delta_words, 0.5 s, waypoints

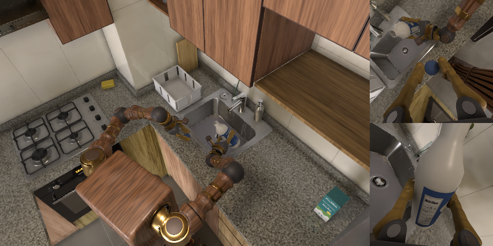R 130 1254 892, 46 12 88, 72 -64 -29, 66. L -89 1086 779, 53 85 2, 4 0 -100, 31. Camera 2272, -7 78 62, 100 9 0

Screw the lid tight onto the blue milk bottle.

R left 100 down 2 near 66 tipaway 9 ccw 14 tipleft 31 close 9 L right 17 down 1 away 7 ccw 1 tipright 1 close 8
